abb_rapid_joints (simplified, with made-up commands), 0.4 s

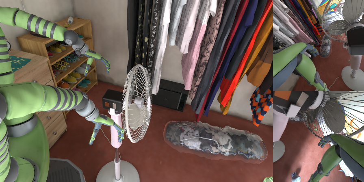R joints -10 11 17 135 -76 56 85, 461 -200 940, -13 -30 -95, 98 -21 -6, 118, tips 15 -28 141, 23 110 144, 6 109 144. L joints -8 -1 5 118 -37 32 27, 541 209 1070, 2 -4 -100, -99 11 -2, 118, tips 15 27 141, 23 -110 144, 6 -110 144. Torso joints 386. Camera 349 -697 1648, 37 69 -62, 90 -43 5
T_ROB_R: MoveAbsJ [-10.0,11.3,17.1,134.5,-76.2,55.9,84.9], v10, fine, tool0;
T_ROB_R: g_MoveTo 118.1;
T_ROB_R: Set_thumb [15.1,-27.8,140.8];
T_ROB_R: Set_index [23.1,110.2,143.8];
T_ROB_R: Set_middle [6.3,109.5,144.0];
T_ROB_L: MoveAbsJ [-8.2,-0.8,4.9,118.5,-36.7,31.8,27.0], v10, fine, tool0;
T_ROB_L: g_MoveTo 118.1;
T_ROB_L: Set_thumb [15.1,27.5,140.9];
T_ROB_L: Set_index [23.2,-110.2,143.8];
T_ROB_L: Set_middle [6.1,-110.3,143.7];
Set_torso [386.2];

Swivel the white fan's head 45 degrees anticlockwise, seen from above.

T_ROB_R: MoveAbsJ [-5.1,12.8,13.9,130.2,-86.0,42.8,82.8], v150, fine, tool0;
T_ROB_R: Set_middle [6.0,111.3,143.2];
T_ROB_L: MoveAbsJ [-3.8,3.9,2.3,123.7,-28.3,16.8,11.8], v200, fine, tool0;
